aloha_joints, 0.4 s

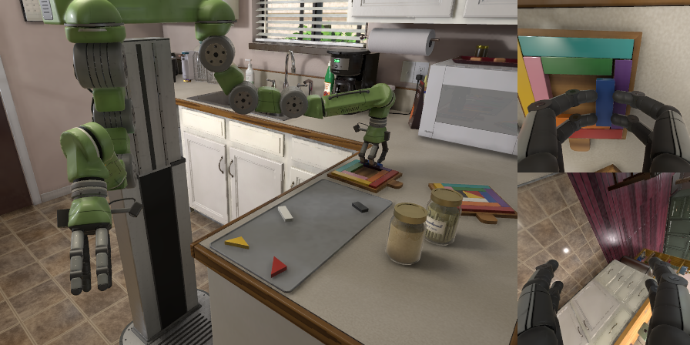R joints 35 -24 58 96 36 -111 27, 468 -462 1090, 51 -35 -79, 72 -32 61, 126, tips 18 -74 147, 18 74 147, -18 74 147, -18 -74 147. L joints 42 30 42 28 43 -124 -91, 497 574 998, 0 0 -100, 5 100 0, 18, tips 18 18 130, 18 -16 131, -18 -16 131, -18 18 131. Torso joints 812. Base. Camera 1008 -638 1517, -61 68 -41, 75 66 0
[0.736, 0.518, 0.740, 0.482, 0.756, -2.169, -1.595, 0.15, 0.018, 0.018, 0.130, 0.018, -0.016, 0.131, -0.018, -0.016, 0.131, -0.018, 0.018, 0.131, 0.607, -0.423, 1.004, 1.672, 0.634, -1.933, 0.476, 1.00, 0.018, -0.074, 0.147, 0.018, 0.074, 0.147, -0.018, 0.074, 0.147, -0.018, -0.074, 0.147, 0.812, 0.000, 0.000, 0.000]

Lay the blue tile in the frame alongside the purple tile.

[0.733, 0.521, 0.717, 0.484, 0.740, -2.141, -1.600, 0.03, 0.018, 0.012, 0.127, 0.018, -0.006, 0.126, -0.018, -0.006, 0.126, -0.018, 0.005, 0.125, 0.607, -0.423, 1.004, 1.672, 0.634, -1.933, 0.476, 1.00, 0.018, -0.074, 0.147, 0.018, 0.074, 0.147, -0.018, 0.074, 0.147, -0.018, -0.074, 0.147, 0.812, 0.000, 0.000, 0.000]
